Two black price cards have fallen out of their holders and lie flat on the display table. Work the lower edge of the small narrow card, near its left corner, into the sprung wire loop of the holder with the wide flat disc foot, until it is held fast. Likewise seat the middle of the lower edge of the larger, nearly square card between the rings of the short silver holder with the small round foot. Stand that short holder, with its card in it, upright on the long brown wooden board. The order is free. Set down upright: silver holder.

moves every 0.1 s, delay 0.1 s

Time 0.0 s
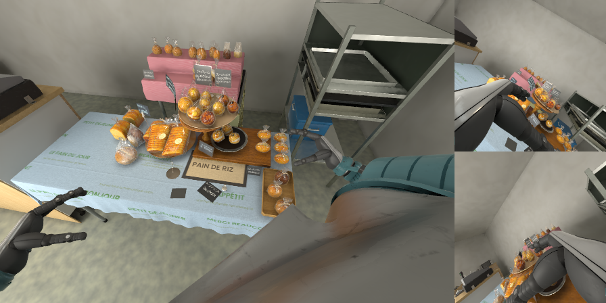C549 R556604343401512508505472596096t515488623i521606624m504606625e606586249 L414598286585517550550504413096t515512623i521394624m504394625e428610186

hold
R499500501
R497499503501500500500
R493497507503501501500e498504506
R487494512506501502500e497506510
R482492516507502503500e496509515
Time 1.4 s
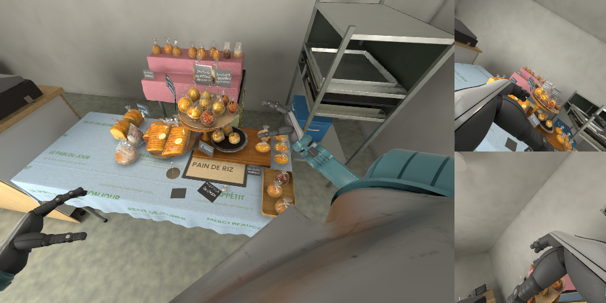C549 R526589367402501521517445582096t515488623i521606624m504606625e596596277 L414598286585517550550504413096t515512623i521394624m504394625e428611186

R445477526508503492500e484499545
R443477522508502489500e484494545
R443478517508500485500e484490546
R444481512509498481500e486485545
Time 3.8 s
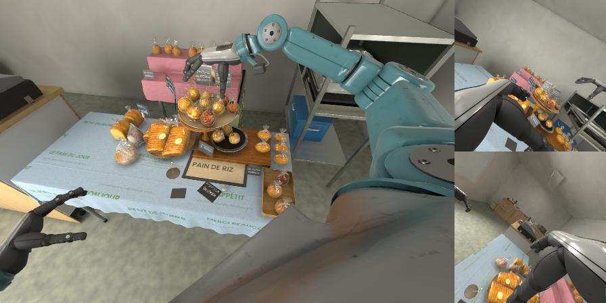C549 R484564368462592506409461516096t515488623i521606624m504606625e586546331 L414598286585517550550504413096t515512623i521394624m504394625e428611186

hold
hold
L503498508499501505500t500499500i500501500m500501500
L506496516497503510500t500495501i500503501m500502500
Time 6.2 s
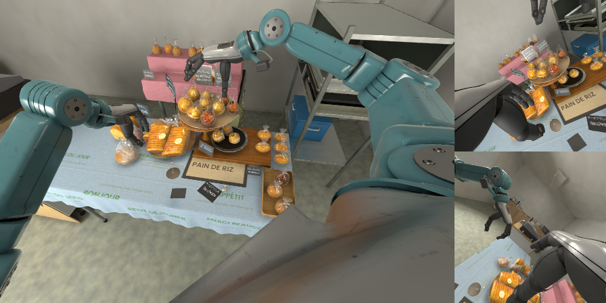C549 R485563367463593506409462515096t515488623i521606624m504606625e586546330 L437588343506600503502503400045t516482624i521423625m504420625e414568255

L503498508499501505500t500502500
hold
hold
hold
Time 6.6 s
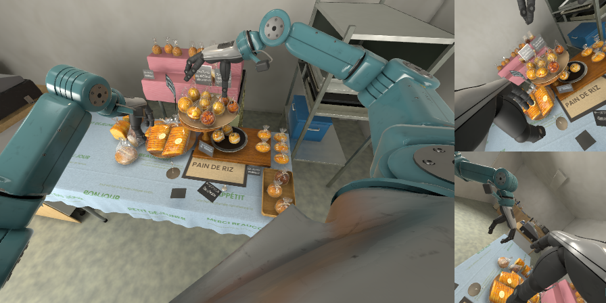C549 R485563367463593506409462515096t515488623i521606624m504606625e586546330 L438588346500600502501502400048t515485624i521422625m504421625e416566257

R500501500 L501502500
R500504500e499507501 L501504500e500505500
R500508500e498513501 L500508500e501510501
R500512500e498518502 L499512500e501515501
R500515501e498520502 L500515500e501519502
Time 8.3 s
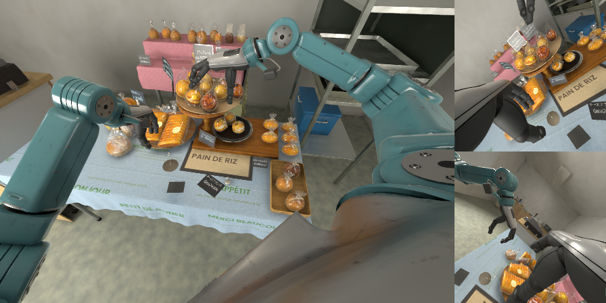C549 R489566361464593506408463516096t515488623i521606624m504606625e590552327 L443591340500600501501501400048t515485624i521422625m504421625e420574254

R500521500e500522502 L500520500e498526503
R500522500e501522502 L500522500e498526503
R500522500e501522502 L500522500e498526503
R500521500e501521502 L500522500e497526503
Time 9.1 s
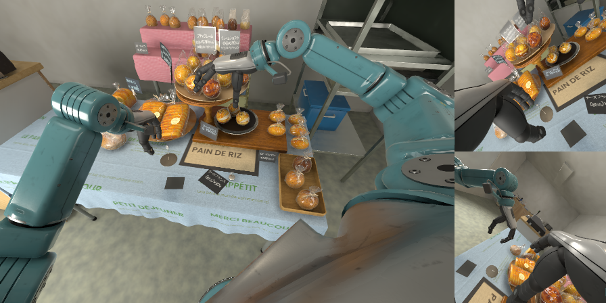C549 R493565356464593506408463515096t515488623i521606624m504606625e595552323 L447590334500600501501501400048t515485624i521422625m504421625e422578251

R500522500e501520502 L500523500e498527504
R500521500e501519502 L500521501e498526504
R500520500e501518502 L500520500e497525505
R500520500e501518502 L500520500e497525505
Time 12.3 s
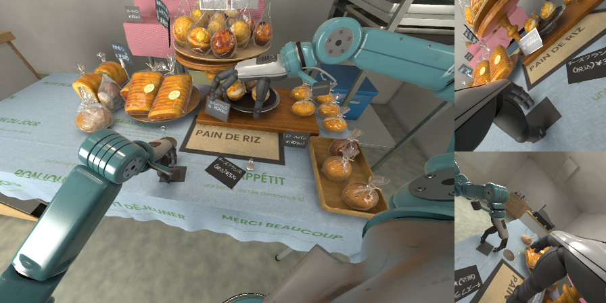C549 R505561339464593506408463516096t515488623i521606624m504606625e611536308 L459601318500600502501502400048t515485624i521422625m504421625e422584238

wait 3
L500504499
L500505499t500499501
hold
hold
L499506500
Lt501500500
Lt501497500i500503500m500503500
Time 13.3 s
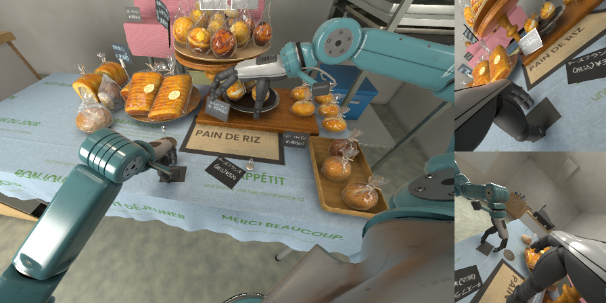C549 R505561339464593506408463516096t515488623i521606624m504606625e611536308 L459601318500600501501501400048t515485625i521422625m504421625e422584239

Lt500495500i500505500m500505500
Lm500505500
Lt500495500i500505500m500505500
Lt500495500i500505500m500505500
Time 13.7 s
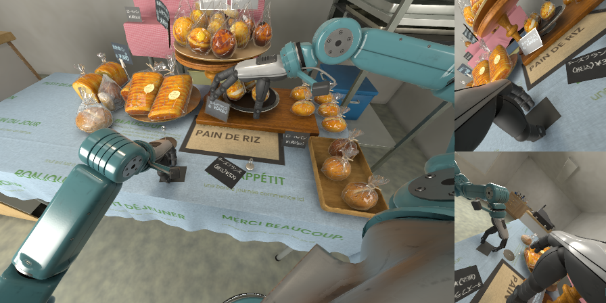C549 R505561339464593506408463516096t515488623i521606624m504606625e611536308 L459601318500600501501501400042t515484625i521427625m504427625e422584239

L500505500t500494500i500505500m500505500
Li500505500m500505500
Lt501493500i500505500m500499500
Lt501498499i500505500m500499499
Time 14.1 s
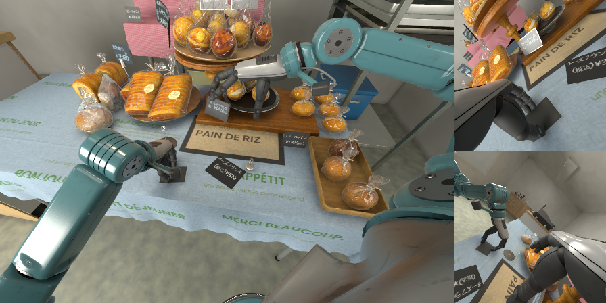C549 R505561339464593506408463516096t515488623i521606624m504606625e611536308 L459601318500600501501501400037t514484625i521433625m504431626e422584239

L499506500t501495499i500501500m500502499
Lt501494499
hold
hold
L497505499500501500500
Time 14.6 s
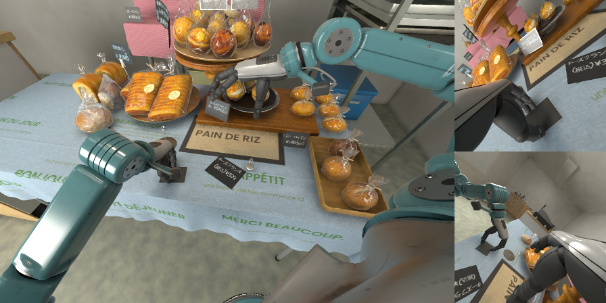C549 R505561339464593506408463516096t515488623i521606624m504606625e611536308 L459601318500600501501501400036t515484624i521434625m504431625e422584239

L494506498500504500500
L492506498500509500500
L490506497500514501500
L490506497500517501500
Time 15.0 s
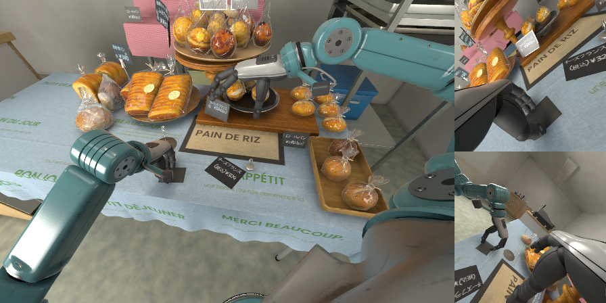C549 R505561339463593506408463516096t515488623i521606624m504606625e611536308 L457601318500600501489501401035t518482624i521432626m504430626e419583237

L490506496500519501500
L491506496500519500500
L491506496500519500500
L491506496500519501500
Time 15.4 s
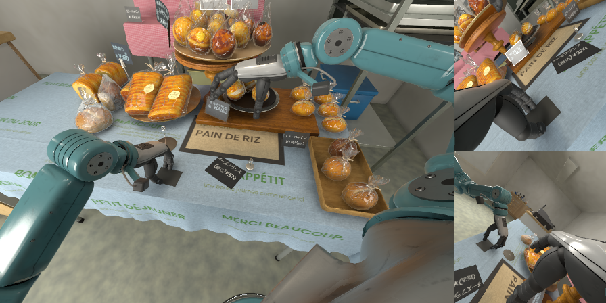C549 R505561339463593506408463516096t515488623i521606624m504606625e611536308 L455601316501600502466502406034t518480624i521432626m504430626e415582235

L492506496500519501500
L492506496499519501500
L493507496499520500500
L493507496499520500500
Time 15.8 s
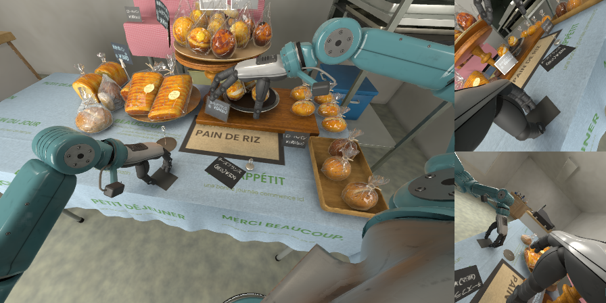C549 R505561339463593506408463516096t515488623i521606624m504606625e611536308 L452601315501600501439502421033t518479624i521432626m504430626e411579235

L494507495499519501500
L494506495500519501500
L494507494500519501500
L494507494499520501500
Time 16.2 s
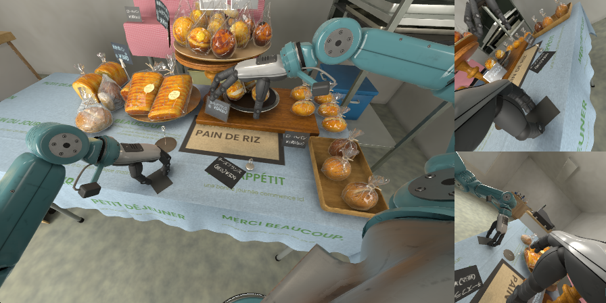C549 R505561339463593506408463516096t515488623i521606624m504606625e611536308 L450601314501600502423502437033t517478624i521432626m504430626e411577236

L495507495499520501500
L495507495499519500500
L496507494499519500500
L496507494499520501500
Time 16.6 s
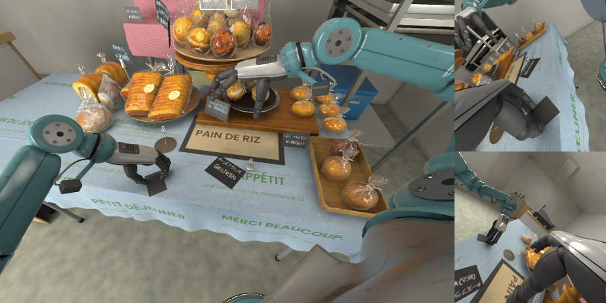C549 R505561339463593506408463516096t515488623i521606624m504606625e611536308 L449601312502600501407502463032t517478624i521432626m504430626e411573239

L496507494499520501500
L496507493499520501500
L496507493499519501500
L497507493499519501500
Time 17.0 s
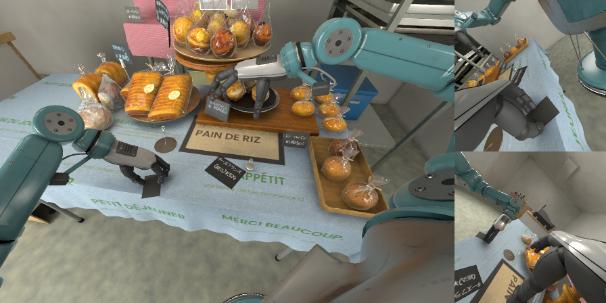C549 R505561339463593506408463516096t515488623i521606624m504606625e611536308 L448601310501600500401501489031t516478624i520433625m504430626e413570243

L497507493500520501500
L497507493500520500500
L497507493499519501500
L498506493499515501500
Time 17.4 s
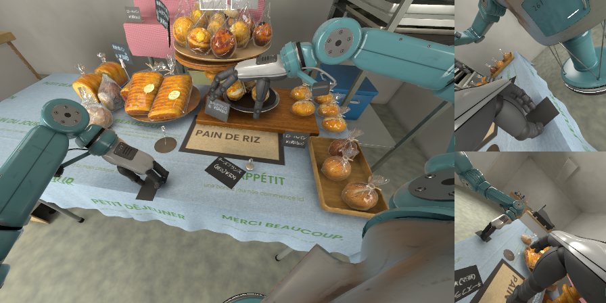C549 R505561339463593506408463516096t515488623i521606624m504606625e611536308 L448601307501600501401501516031t515478624i520433625m504430625e416566247

L498506493
L497506495499503500500
hold
hold
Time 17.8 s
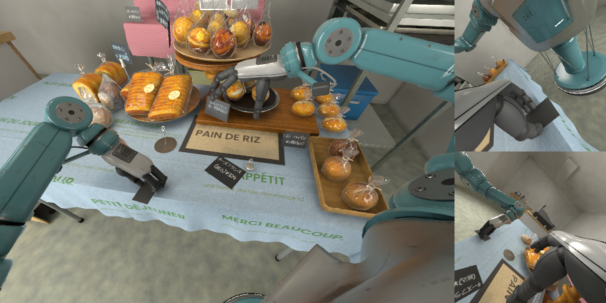C549 R505561339463593506408463516096t515488623i521606624m504606625e611536308 L447601306501600500403501524030t513478624i521434625m504431625e416566247

L499506498
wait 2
L500500500500500500500
Lt502500500i501497500m500500499
Lt501502500i501494500m500497500
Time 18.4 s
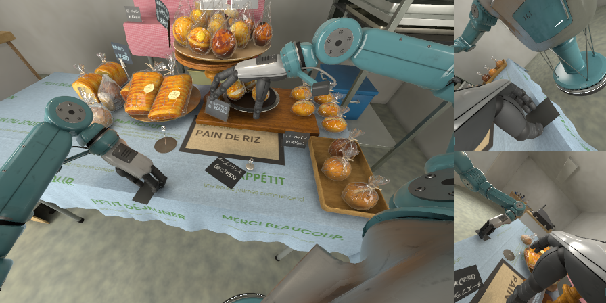C549 R505561339464593506408463516096t515488623i521606624m504606625e611536307 L448601305501600500403501523031t515479624i521434625m504431625e416566247

Li500492500m500494500
Lt500502500
hold
Lt500502501
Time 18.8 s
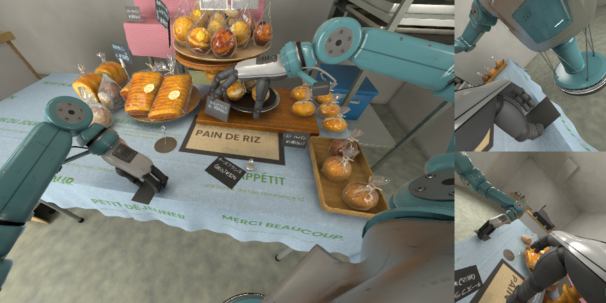C549 R505561339464593506408463516096t515488623i521606624m504606625e611536308 L448601305501600500403501524039t515480624i521426625m504426625e416566247

L499498499t501502501
L498495498t501500500e495495499
L498494498501500496500m500501500e490495496
L498494497503501490500t500498500i500502500m500502500e487497492
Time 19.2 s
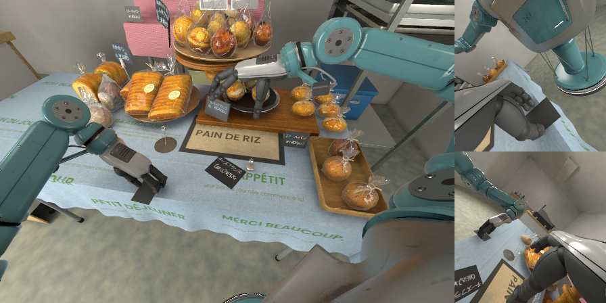C549 R505561339464593506408463516096t515488623i521606624m504606625e611536308 L447599305503600501403503524040t515481624i521426625m504426625e414565246

L497494496505501486500t500495500i500503500m500501500e485502487
L496493495507501483500t500499500i500502500m500502500e484504485
L496493494507501482500t500496500i500503500e485505484
L496493494507501482500t500490498i500506499m500504499e487506485
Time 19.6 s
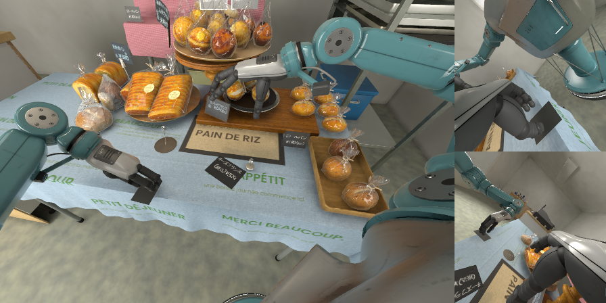C549 R505561339463593506408463516096t515488623i521606624m504606625e611536308 L446596303525596509406522526034t515478624i521429625m504428625e408566240

L497493495507501482500t500499500i500501500m500501500e491509487
L497494494506500482500t500494499i500504499m500503500
L496496492506499482500t500503501i500499501m500501501
L495497490507497483500t500499500i500501500
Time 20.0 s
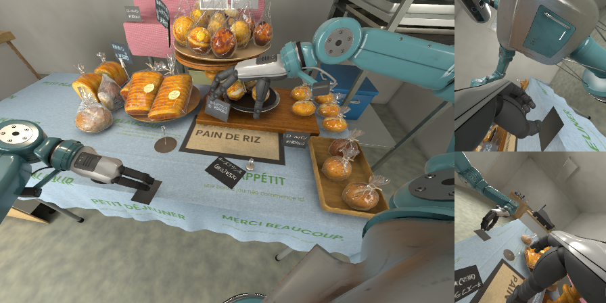C549 R505561339464593506408463516096t515488623i521606624m504606625e611536307 L446593301549585518415543529025t516472624i521433625m504431625e405571234

L494499488506494483500t500492498i500506499m500503499
L494499486506493484500t500499500i500501500m500501500
L494500485506493484500t500495499i500503499m500503499
L494500485506493484500t500505502i500497501m500500501
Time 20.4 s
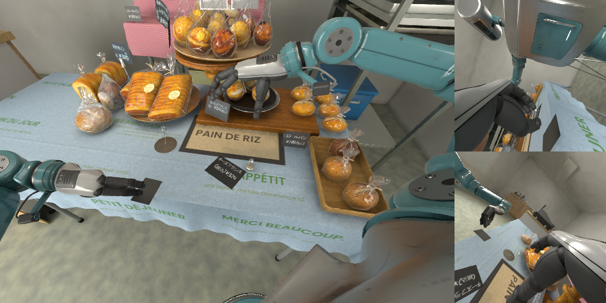C549 R505561339463593506408463516096t515488623i521606624m504606625e611536308 L444592296563571529423557527020t515469623i521435625m504432625e403578225

L495500486506492483500t500498500i500502500m500501500
L495500486506492483500t500502501i500499501m500501500
L495501486506493483500t500497500i500501500e505518473
L495501486506493484500t501491498i500505499m500504499
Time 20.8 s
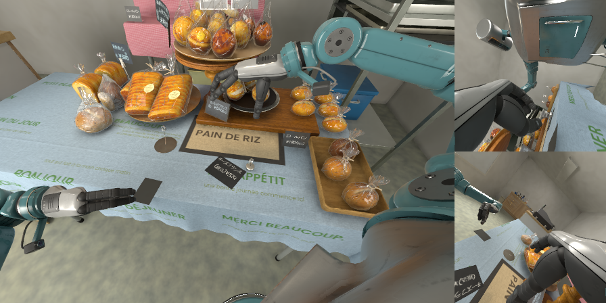C549 R505561339464593506408463516096t515488623i521606624m504606625e611536308 L442591291574551543436573525020t515470624i521435625m504433625e404588213

L496501487506492484500t500501500i501500500m500501500
L496502488506491485500t500495499i500504499m500502500
L498504491504489486500t499504501i500499501
L500506494502486487500t500498500i500502500
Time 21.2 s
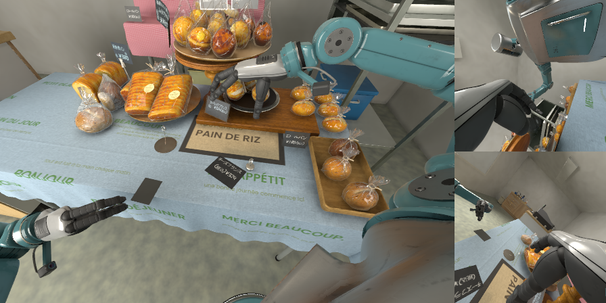C549 R505561339464593506408463516096t515488623i521606624m504606625e611536308 L441591286577528558451584524013t516465623i521438625m504436625e410597200

L501507496501485488500t499504501i500499501
L501508497501485488500
L501507497501485488500
L502507496501485488500e533517480
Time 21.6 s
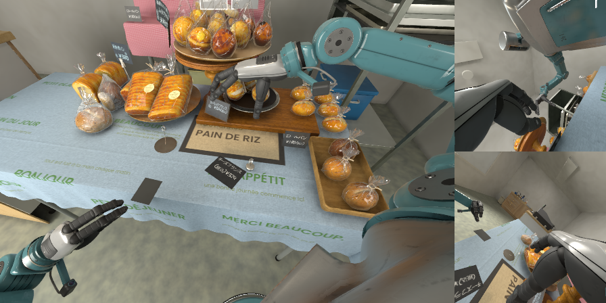C549 R505561339464593506408463516096t515488623i521606624m504606625e611536308 L441593285566514574463592515017t515469624i521437626m504436625e419604189

L502507496501485488500t500501500e537517482
L502507496501485489500e539515484
L502507497501485489500
L502508498500485489500
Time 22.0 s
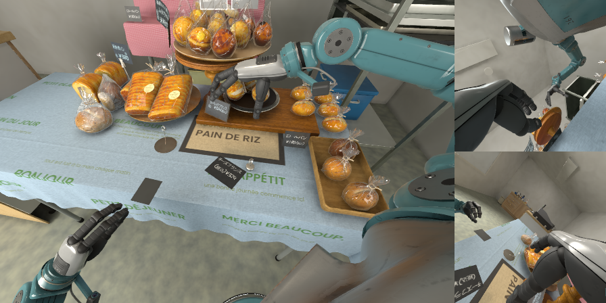C549 R505561339464593506408463516096t515488623i521606624m504606625e611536308 L441596284550504587476597510018t515470624i521437626m504436625e435610182

L503509500498484490500
L503510502496484491500
L503511503495483492500
L503511504495483493500
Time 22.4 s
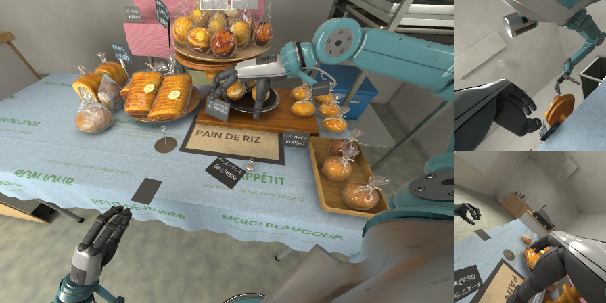C549 R505561339464593506408463516096t515488623i521606624m504606625e611536308 L441600285528503596488599501018t515470624i521437626m504436625e450613177

L504510504495483493500
L504510505495484493500
L504509508496488495500e525498502
L503507512497493497500
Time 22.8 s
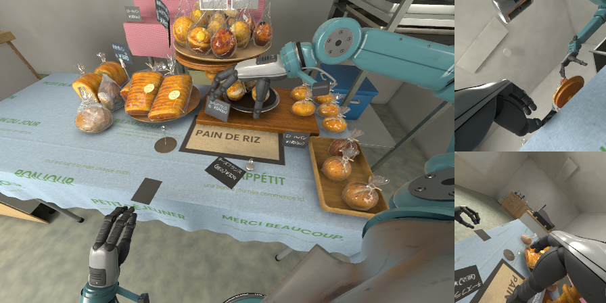C549 R505561339464593506408463516096t515488623i521606624m504606625e611536308 L441604287507508599498600492018t515470624i521437626m504436625e464612176

L502504509
hold
hold
hold
hold
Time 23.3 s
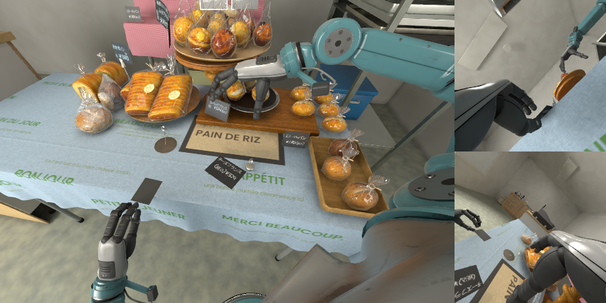C549 R505561339464593506408463516096t515488623i521606624m504606625e611536308 L442605290505509599499600491018t515470624i521437626m504436625e466612178

R500503502499501500500
R499507504496503500500
R497512506493504499500 L500501500
R494517508491506498500e491517510
R491521509489508497500e488517512
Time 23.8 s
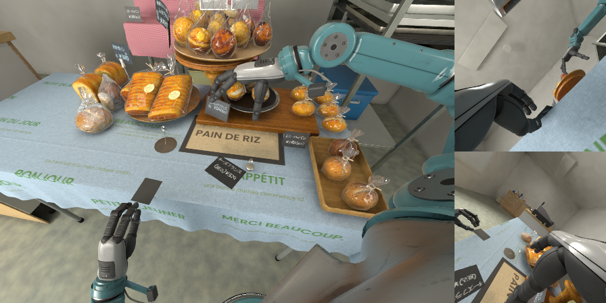C549 R504565340465594501409465522096t515488623i521606624m504606625e609541310 L442606290505509599499600491018t515470624i521437626m504436625e466612178

R487524509488509496500e484518515
R483528508488510494500e478520518
R478530508489510492500e473516521
R474528507490510491500e469511522
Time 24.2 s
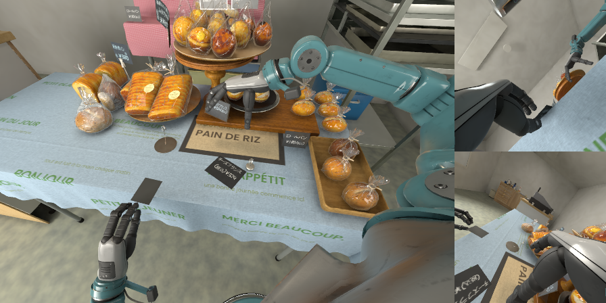C549 R499575343471595489411477539096t515488623i521606624m504606625e600548317 L442605290505509599499600491018t515470624i521437626m504436625e466612177

R472527507493511489500e465506523
R472524508496512488500e463500522
R474520510500512488500e464495520
R476515511503512489500e464490518
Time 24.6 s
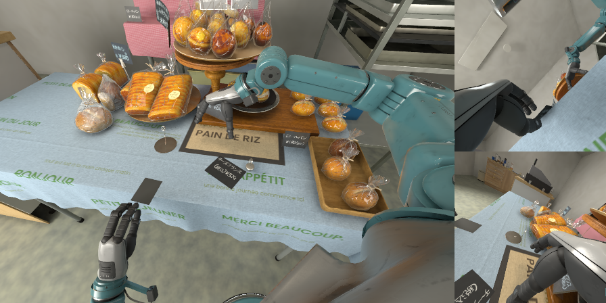C549 R488587347484597484416495555096t515488623i521606624m504606625e584549327 L442606290505509599499600491018t515470624i521437626m504436625e466612178

R480511512506512490500e467486515
R484506513507511491500e471485511
R488502513507510493500e475485508
R491500512507507495500e481487506
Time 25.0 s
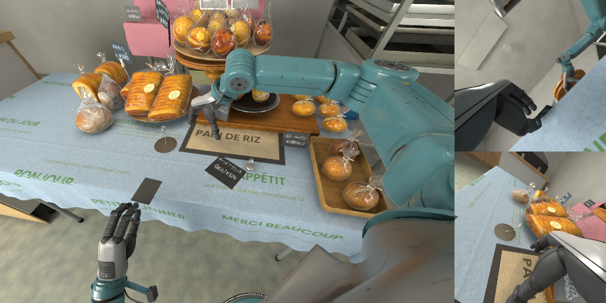C549 R480591352496600493426502568096t515488623i521606624m504606625e572543332 L442606290505509599499600491018t515470624i521437626m504436625e466612178

R494499509506505497500e487491504
hold
R500499501
R500500500500500500500
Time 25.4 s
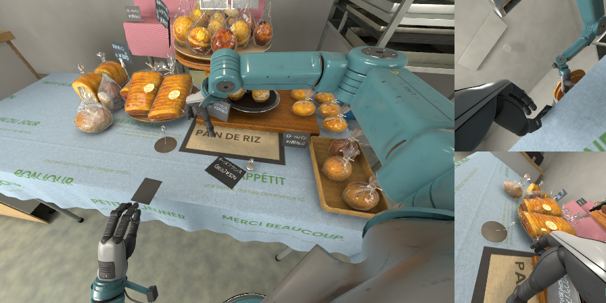C549 R478590355500600500431500572096t515488623i521606624m504606625e569540333 L442605290505509599499600491018t515470624i521437626m504436625e466612178

hold
hold
L501498504
L502497509
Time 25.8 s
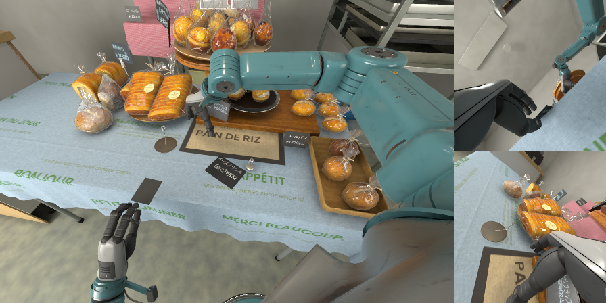C549 R478590355500600500431500572096t515488623i521606624m504606625e569540333 L442605290505509599499600491018t515470624i521437626m504436625e466612178

L503497511500499500500
L503497511e498501507
L503496511e494501506
L502496510e493501505
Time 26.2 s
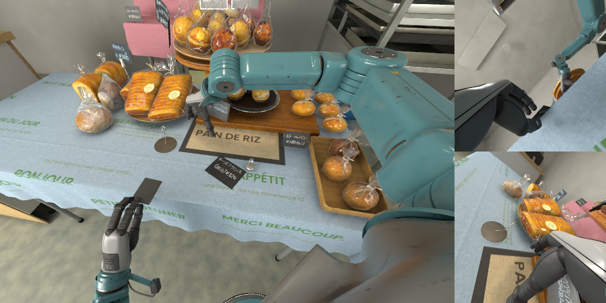C549 R478590355500600500431500572096t515488623i521606624m504606625e569540333 L443604294504509600499600491018t515470624i521437626m504436625e465613181

L501498506e496500504
Le498500501
hold
hold
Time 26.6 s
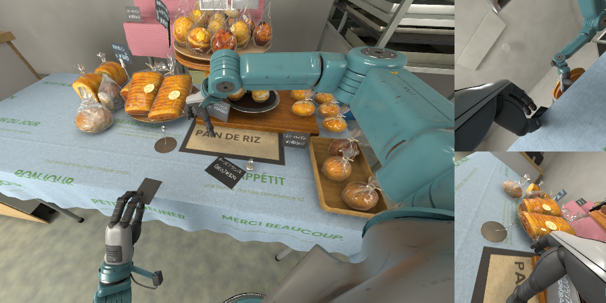C549 R478590356500600500431500572096t515488623i521606624m504606625e569540333 L443603296504509600499600491017t515469624i521437626m504436625e464613182

hold
R500500500 Lt500496501i500506500m500504501
hold
Lt500495500i500507499m500505500
Lt500493499i500507499m500506499
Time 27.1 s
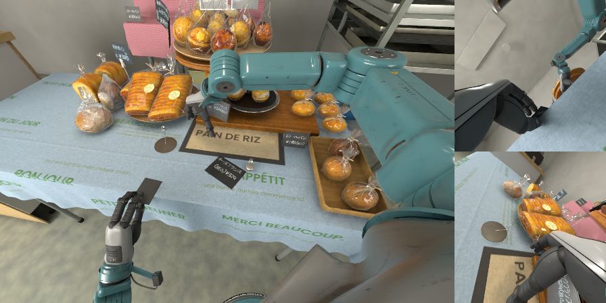C549 R478590356500600500431500572096t515488623i521606624m504606625e569540333 L443603296504509599499600491010t515466625i521442626m504440626e464613182

Lt500494500i500506500m500506500
Lt500495500m500505500
Lt500495500i500503500m500505500
Lt500496499i500503499m500500499
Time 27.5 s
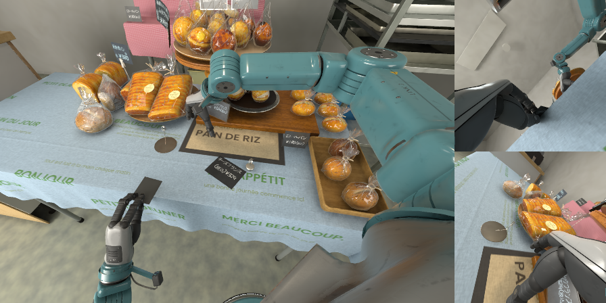C549 R478590356500600500431500572096t515488623i521606624m504606625e569540333 L443603296504509599499600491000t515461625i521447626m504446626e464613182

Lt501492497i499506498m500500499
Lt501489496i499507497m500501499
Lt501490496m500503499
Li499508497m500504499
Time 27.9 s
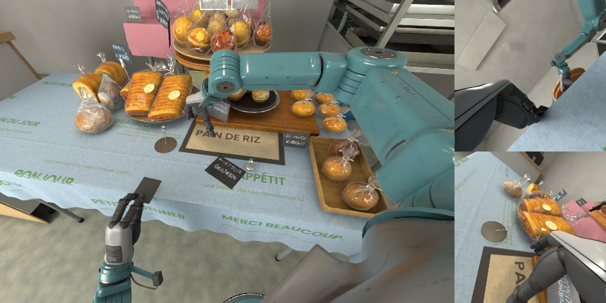C549 R478590356500600500431500572096t515488623i521606624m504606625e569540333 L443603296504509600499600491000t515459625i521448626m504446625e464613182

hold
Lt501490497
hold
L500497500
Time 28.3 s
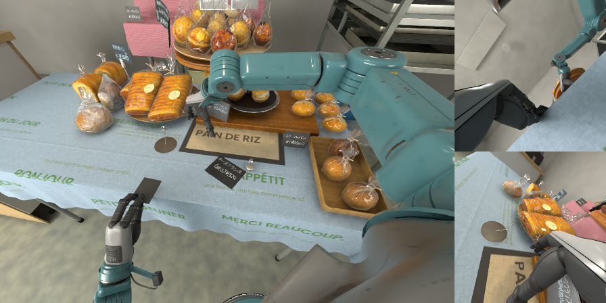C549 R478590356500600500431500572096t515488623i521606624m504606625e569540333 L443603296504509600499600491000t515460624i521448626m504447625e464613182

L500486499500501500500
L500473498500504500500
L499469502500509502500
L499471507499515504500e448500503
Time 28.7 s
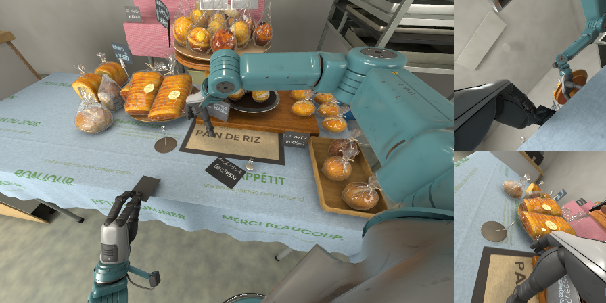C549 R478590356500600500431500572096t515488623i521606624m504606625e569540333 L444596296508509599499600491000t515460625i520449626m504447625e458613180

L498475511498518505500
L498477511498519505500
L499477511499518505500e454491522
L499478511499518505500e459489525
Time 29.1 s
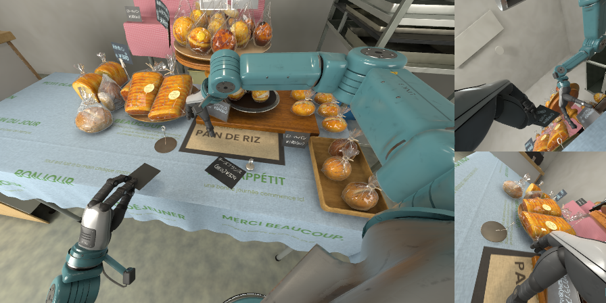C549 R478590356500600500431500572096t515488623i521606624m504606625e569540333 L444585300532513594489599490000t515460625i520449626m504447625e435611186

L499478512498518505500
L499478513497518505500
L501480515495516507500
L502484517492513510500
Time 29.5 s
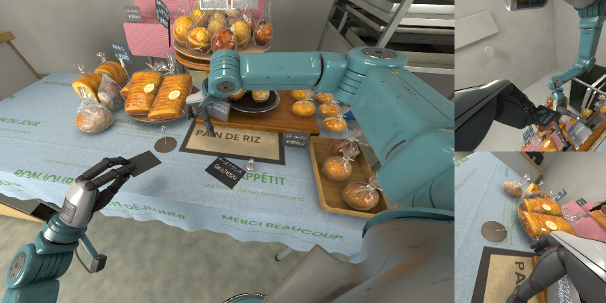C549 R478590355500600500431500572096t515488623i521606624m504606625e569540333 L445576305554519582479597491000t515460625i520449626m504447625e418603198

L502486519490511512500
L502488520489509512500
L502489521489508513500
L503489521489508513500e476460532
